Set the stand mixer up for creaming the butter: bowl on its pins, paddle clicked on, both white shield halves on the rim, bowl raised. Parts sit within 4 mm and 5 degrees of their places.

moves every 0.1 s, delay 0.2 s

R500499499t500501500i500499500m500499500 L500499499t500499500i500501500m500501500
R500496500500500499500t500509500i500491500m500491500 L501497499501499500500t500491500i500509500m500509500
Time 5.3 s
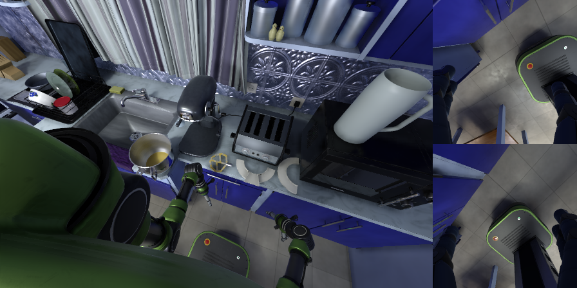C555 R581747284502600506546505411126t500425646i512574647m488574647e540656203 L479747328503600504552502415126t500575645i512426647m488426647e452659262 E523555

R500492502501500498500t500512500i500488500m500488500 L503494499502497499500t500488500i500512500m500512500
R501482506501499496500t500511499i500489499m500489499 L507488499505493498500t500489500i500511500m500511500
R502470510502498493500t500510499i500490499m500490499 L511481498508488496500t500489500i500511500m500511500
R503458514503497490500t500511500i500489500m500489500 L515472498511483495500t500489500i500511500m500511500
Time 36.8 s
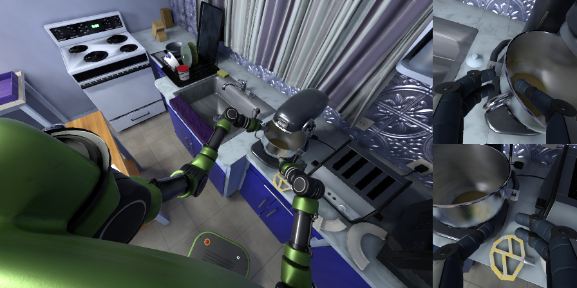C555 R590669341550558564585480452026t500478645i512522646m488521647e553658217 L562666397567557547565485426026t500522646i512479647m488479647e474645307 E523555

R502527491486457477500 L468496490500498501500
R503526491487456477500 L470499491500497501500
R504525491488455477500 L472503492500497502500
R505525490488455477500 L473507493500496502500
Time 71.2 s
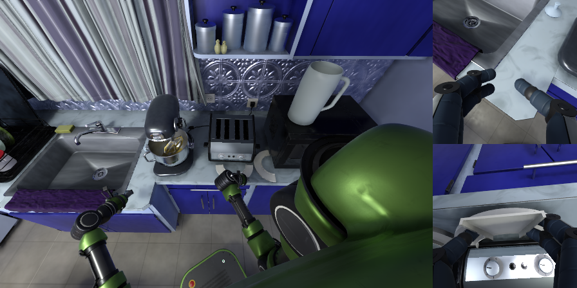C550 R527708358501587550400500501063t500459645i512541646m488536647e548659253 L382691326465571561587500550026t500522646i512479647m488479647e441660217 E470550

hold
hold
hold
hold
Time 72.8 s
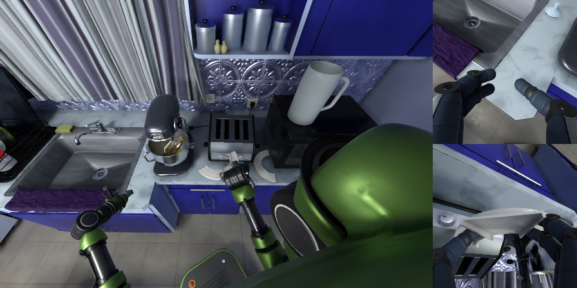C550 R513677352469586540420498441062t500459645i512541646m488536647e552656244 L382691327465571561587500550026t500522646i512479647m488479647e441660217 E470550

R461471547501469500500
R462474548501471501500
R463476550501471502500
R463478552501471502500
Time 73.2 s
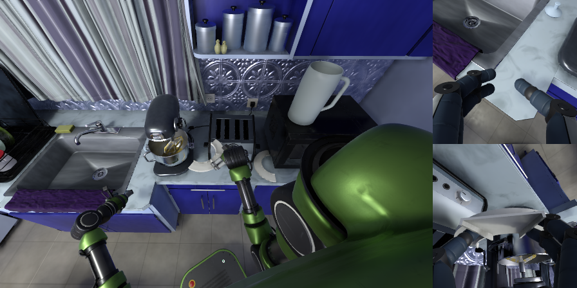C550 R501667365457586527445499416062t500459645i512541646m488536647e543660261 L382691326465571561587500550026t500522646i512479647m488479647e441660217 E470550

R462480554501471502500
R462482554501472501500
R463486552501473501500
R466489547501476501500
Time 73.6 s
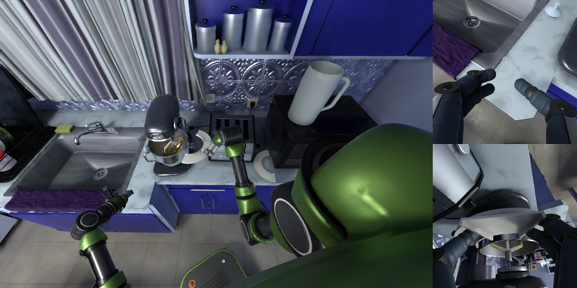C550 R489661381449585512474498404062t500459645i512541646m488536647e535659284 L382691326465571561587500550026t500522646i512479647m488479647e441660217 E470550

R473493537500481501500
R481495526500486500500
R490497514
R495498506
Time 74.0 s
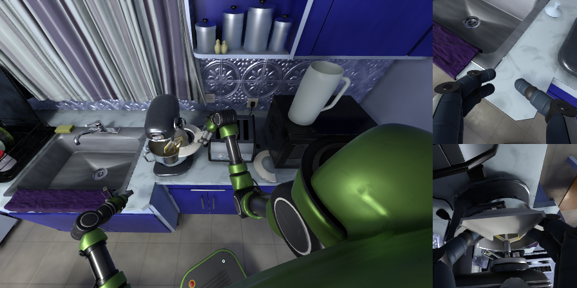C550 R478658395447585499499498400062t500459645i512541646m488536647e530652303 L382691326465571561587500550026t500522646i512479647m488479647e442660216 E470550

hold
hold
hold
hold
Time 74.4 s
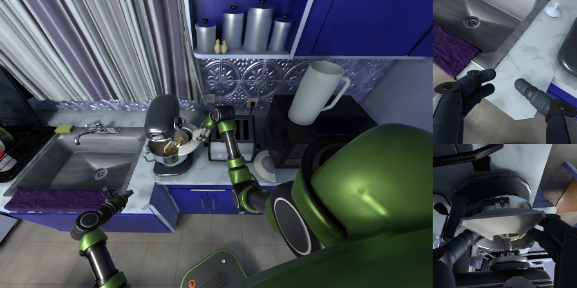C550 R476657398447585496504498400062t500459645i512541646m488536647e528650309 L382691326465571561587500550026t500522646i512479647m488479647e442660216 E470550

R496501499
R491502499
R481505498501500501500
R473507498
R468508497
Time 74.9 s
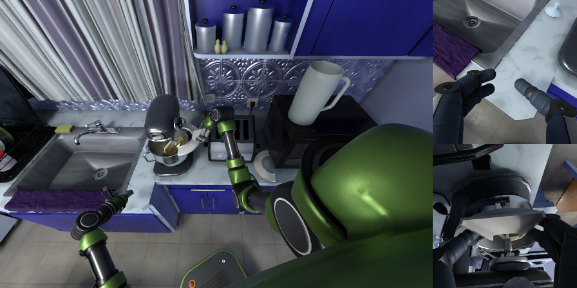C550 R475658398447585496504498400062t500459645i512541646m488536647e528650308 L382691326465571561587500550026t500522646i512479647m488479647e441660216 E470550

R468507498501500500500
R471505498
R475503498
R481502498
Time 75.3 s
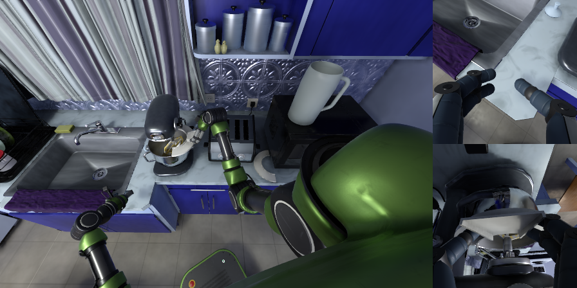C550 R467660397447585497504499400062t500459645i512541646m488536647e525649308 L382691326465571561587500550026t500522646i512479647m488479647e442660216 E470550

R486500498m500481496
hold
R496499499
hold
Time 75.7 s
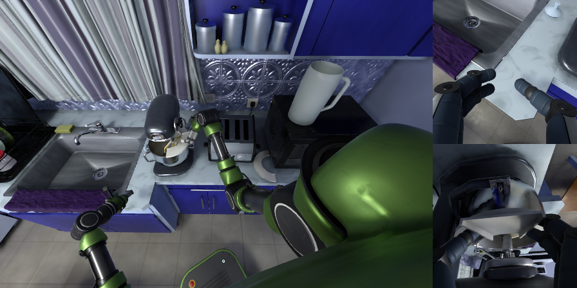C550 R460662397447585497504499400062t500459645i512541646m488536647e522649308 L382691326465571561587500550026t500522646i512479647m488479647e442660216 E470550

hold
hold
hold
R501500498
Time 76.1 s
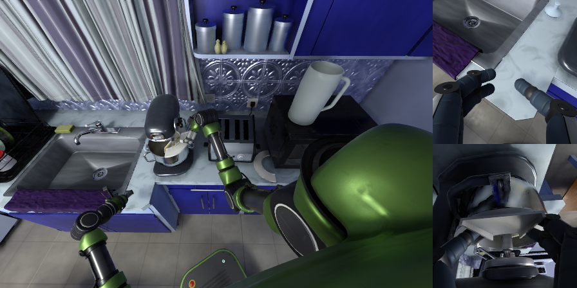C550 R458662397447585498504500400062t500459645i512541646m488536647e522649309 L382691326465571561587500550026t500522646i512479647m488479647e442660216 E470550

R501501498501500500500
R502503498
R501505499
R501506499
R501506499
R501506499
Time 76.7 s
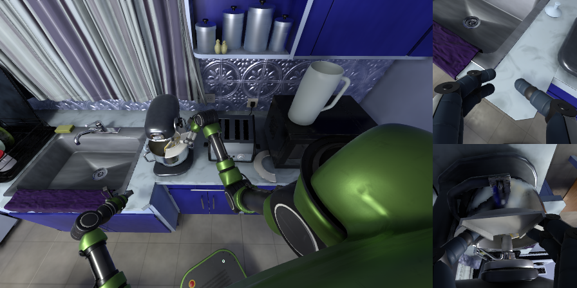C550 R459663397447585498504500400062t500459645i512541646m488536647e522649308 L382691326465571561587500550026t500522646i512479647m488479647e442660216 E470550

hold
hold
hold
hold
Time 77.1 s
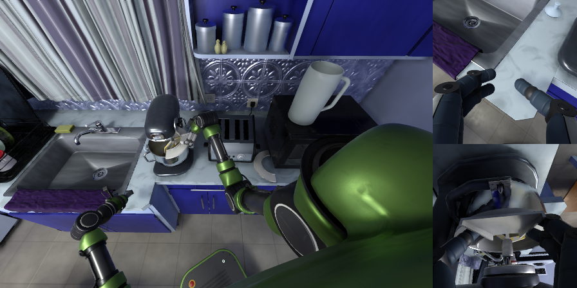C550 R459665397447585498504500400062t500459645i512541646m488536647e522649307 L382691326465571561587500550026t500522646i512479647m488479647e442660216 E470550

Rt500512499i500488499m500489498
R500500499t500501500i500499500m500499500
Rt500499500i500501500m500501500
Rt500498500i500503500m500503500
Rt500497500i500504500m500504500
Rt500494500i500507500m500510500
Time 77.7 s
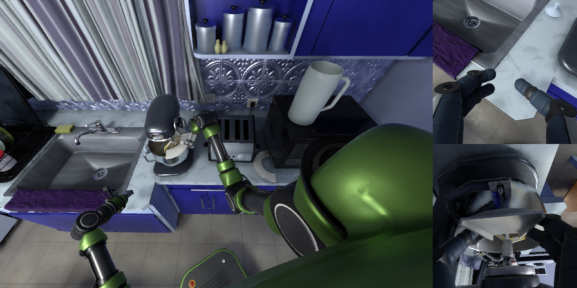C550 R459665397447585498504500400066t500457645i512542646m488537647e522649307 L382691326465571561587500550026t500522646i512479647m488479647e442660216 E470550

Rt500491500i500508500m500512500
Rt500494500i500505500
hold
hold
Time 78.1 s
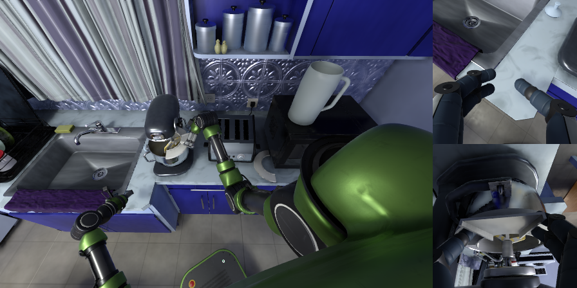C550 R459665397447585498504500400079t500451645i512549647m488546647e523649307 L382691326465571561587500550026t500522646i512479647m488479647e442660216 E470550

R501498499
R503496499
R506492499
R510486499
R515480499
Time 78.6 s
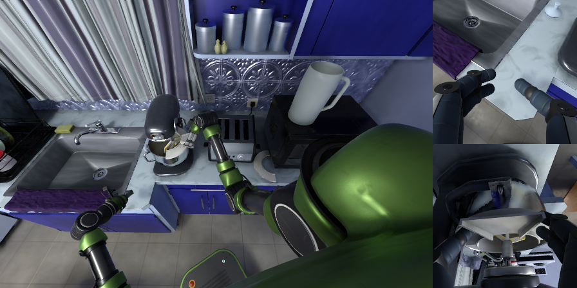C550 R459665397447585498504500400085t500448645i512551647m488551647e523649307 L382691326465571561587500550026t500522646i512479647m488479647e442660216 E470550

R522475500
R528472500
R532471500
R531474500
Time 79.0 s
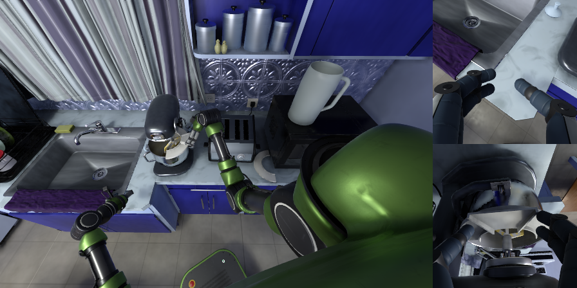C550 R463660397447585498504500400085t500448645i512551647m488551647e524649308 L382691326465571561587500550026t500522646i512479647m488479647e442660216 E470550

R526479500
R518486499
R510492499
hold
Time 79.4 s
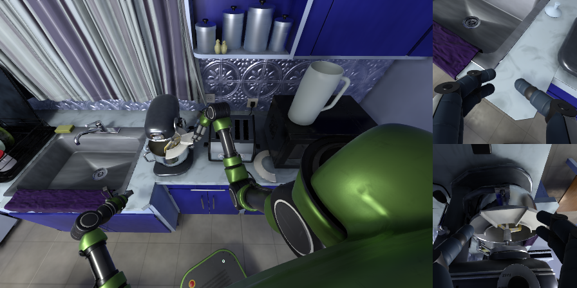C550 R472652398447585498504501400085t500448645i512551647m488551647e526649310 L382691326465571561587500550026t500522646i512479647m488479647e441660216 E470550

hold
hold
R501502495500502500500
R503506490500504500500
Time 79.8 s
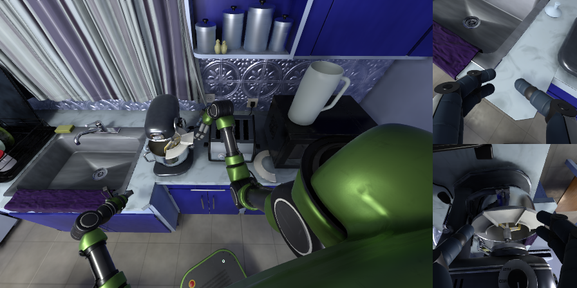C550 R474650398447585498504500400085t500448645i512551647m488551647e527648311 L382691326465571561587500550026t500522646i512479647m488479647e442660216 E470550

R505512481500508500500
R508518474500511500500
R510525465500514499500
R512529460500517499500
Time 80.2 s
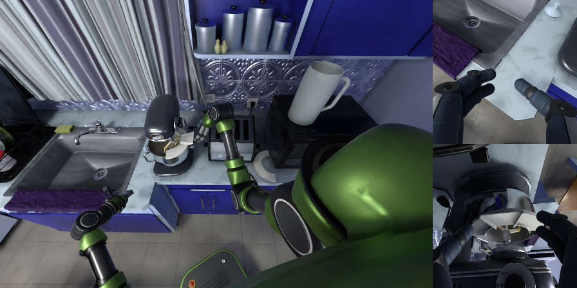C550 R475652395447585501499500400085t500448645i512551647m488551647e527650308 L382691326465571561587500550026t500522646i512479647m488479647e442660216 E470550

R513531456500518499500
R514532455500518500500
R514532454500517500500
R515532454500517500500
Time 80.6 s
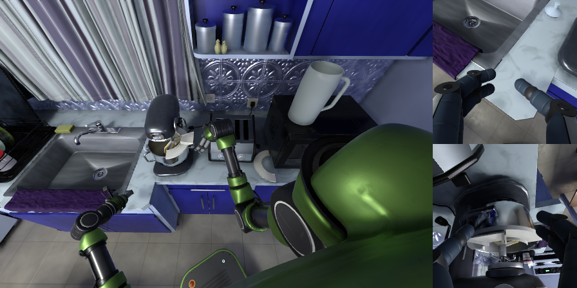C550 R479661383449585510481500402085t500448645i512551647m488551647e531656293 L382691326465571561587500550026t500522646i512479647m488479647e441660217 E470550

R516531453500517500500
R517531453500516500500
R517531453500515500500
R518531453500515499500
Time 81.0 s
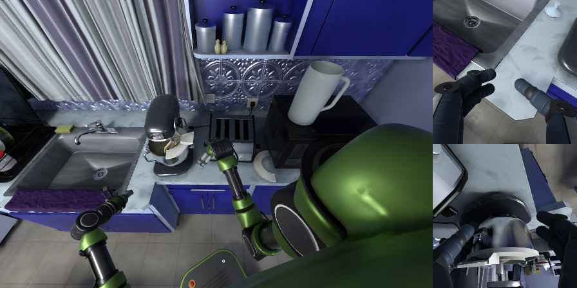C550 R483671370451585519463500407085t500448645i512551647m488551647e537660274 L382691326465571561587500550026t500522646i512479647m488479647e441660217 E470550

R518531454500514500500
R519530454500513500500
R519528457500512500500
R517525460500510500500
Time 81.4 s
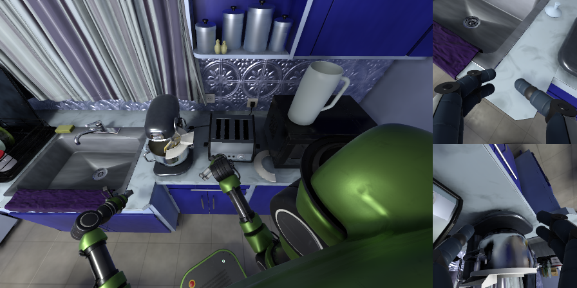C550 R489681356455585527449500414085t500448645i512551647m488551647e547659257 L382691326465571561587500550026t500522646i512479647m488479647e441660217 E470550

R514520469500508500500
R510514477500505500500
R506508487500503500500
hold
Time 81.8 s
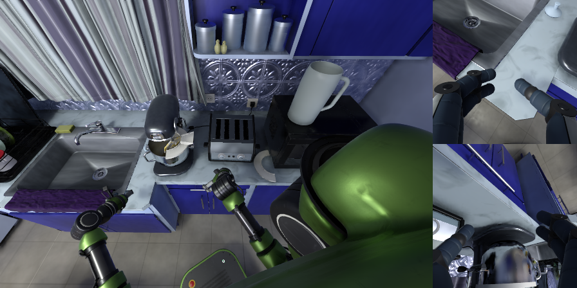C550 R493689344458585532440501420085t500448645i512551647m488551647e557656246 L382691326465571561587500550026t500522646i512479647m488479647e441660217 E470550

hold
hold
hold
hold
B498495497
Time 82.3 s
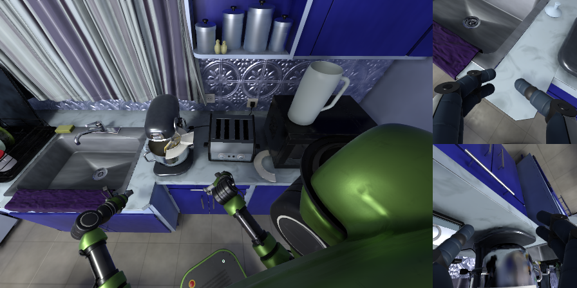C550 R494690342459585533439501421085t500448645i512551647m488551647e560655243 L382691326465571561587500550026t500522646i512479647m488479647e441660217 E470550

B495486491
B491474484
B488464478
B484455473
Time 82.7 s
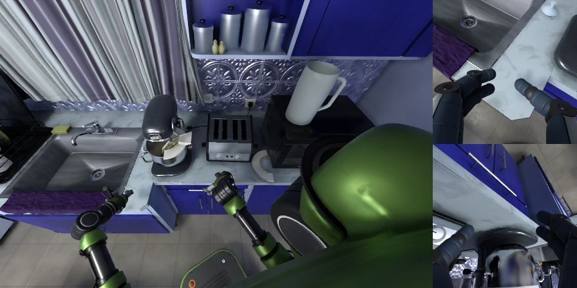C550 R496690342460585533439501421085t500448645i512551647m488551647e561655244 L383691327465571561587499550026t500522646i512479647m488479647e443660217 E470550

B481448468
B479442463
B477438460
B476435459
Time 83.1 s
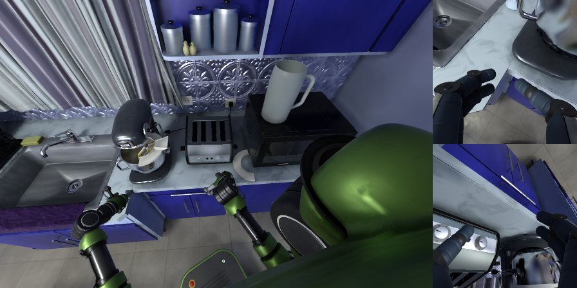C550 R495691342459585532439500421085t500448645i512551647m488551647e557655243 L383691326465571561587500550026t500522646i512479647m488479647e439660215 E470550

B475434459
B475435459
B476437460
B478441462
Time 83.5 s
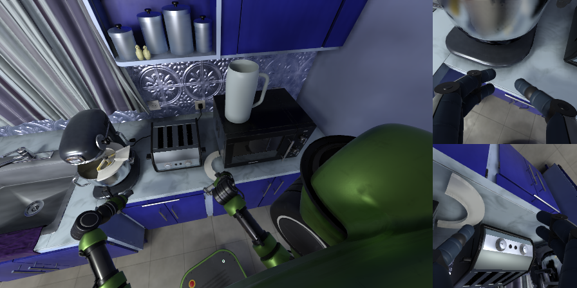C550 R495690342459585532439501421085t500448645i512551647m488551647e557655243 L382691326465571561587500550026t500522646i512479647m488479647e438660215 E470550

B481447466
B484455471
B487463477
B490472483
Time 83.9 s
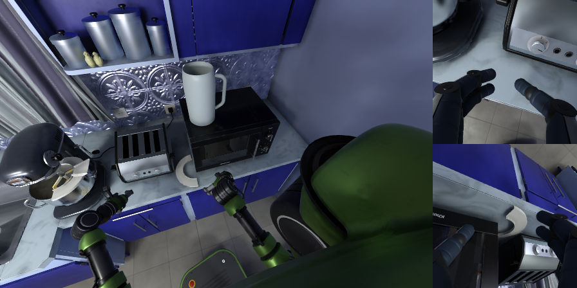C550 R494691342459585532439500421085t500448645i512551647m488551647e556655243 L381690326465571561587500550026t500522646i512479647m488479647e437660215 E470550

B494483489
hold
hold
hold
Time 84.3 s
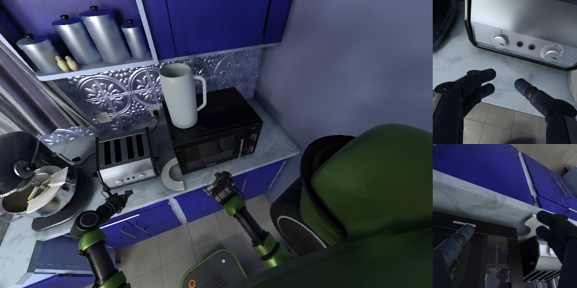C550 R493690342459585532439500421085t500448645i512551647m488551647e558655243 L381690326464571561587500550026t500522646i512479647m488479647e439660217 E470550

hold
hold
hold
hold
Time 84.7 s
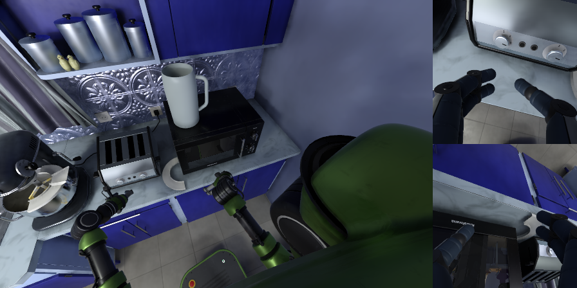C550 R495690342459585533439501421085t500448645i512551647m488551647e561655244 L383691327465571561587500550026t500522646i512479647m488479647e442660217 E470550

hold
hold
hold
hold
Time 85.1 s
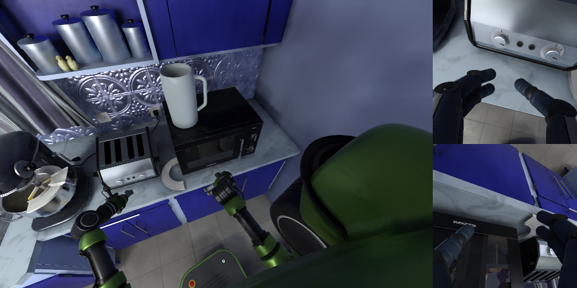C550 R494690342459585532439500421085t500448645i512551647m488551647e560655243 L382691326465571561587500550026t500522646i512479647m488479647e441660217 E470550

hold
hold
L506501503501501501500t500504500i500495500m500496500
L511503509503501502500t500513500i500487500m500487500
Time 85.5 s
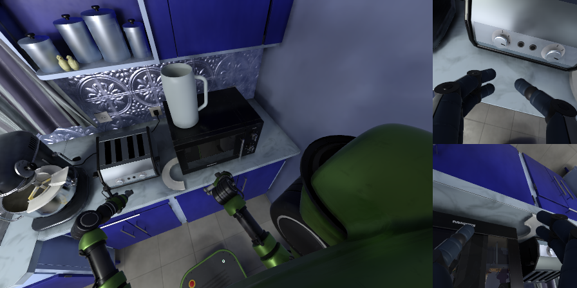C550 R495690342459585532439501421085t500448645i512551647m488551647e560655244 L382691326465571561587500550026t500522646i512479647m488479647e441660217 E470550

L521508519505503504500t500518500i500481500m500482500
L531511527508504506500
L542514535510506507500
L549516540511506508500
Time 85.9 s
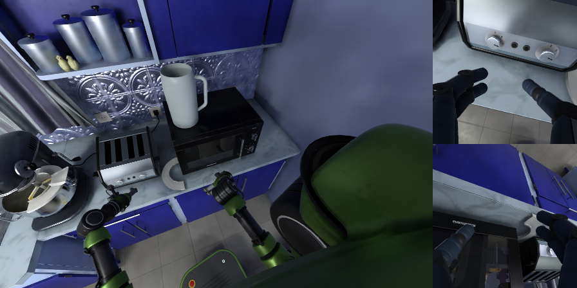C550 R494690342459585532439501421085t500448645i512551647m488551647e560655244 L386692330464568564588501548053t500536646i512466647m488466647e442660217 E470550

L553517542512506509500
L555517540512505509500
L557515536512504510500
L558514532513504509500
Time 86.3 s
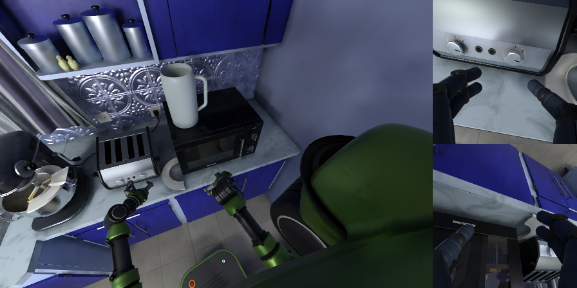C550 R494690342459585532439501421085t500448645i512551647m488551647e560655244 L400697343463557573590503543063t500541646i512460647m488461647e443660217 E470550

L557512526512503509500
L553510520511502508500
L543507513508501507500
L531505507506501505500
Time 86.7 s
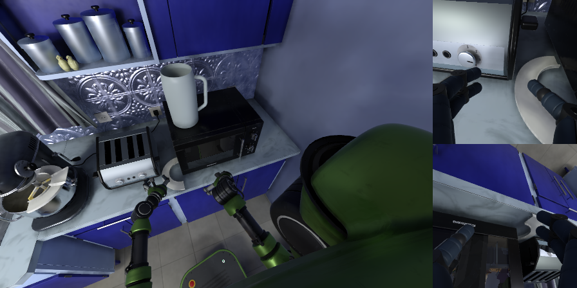C550 R494690342459585532439501421085t500448645i512551647m488551647e560655243 L417701353461543581591507541063t500541646i512460647m488461647e443660218 E470550

L518502503
hold
hold
hold
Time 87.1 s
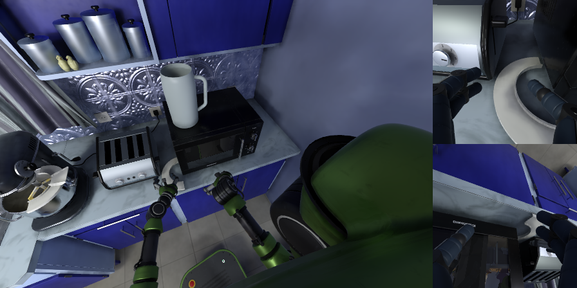C550 R494690342459585532439501421085t500448645i512551647m488551647e560655243 L427703356459536584591509541063t500541646i512460647m488461647e444660219 E470550

hold
L500503501
L498507503500499500500
L496514506
L494519509501498500500
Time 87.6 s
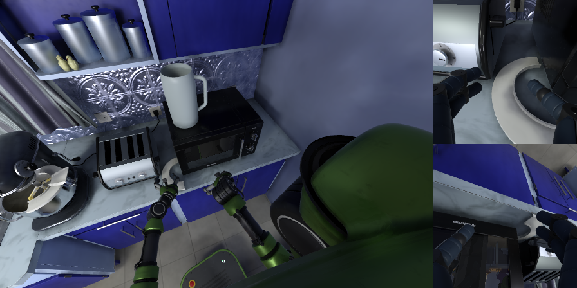C550 R494690342459585532439501421085t500448645i512551647m488551647e560655244 L427704357459536584591509540063t500541646i512460647m488461647e444660220 E470550

L494522511
L494523511
L495522510
L495521508
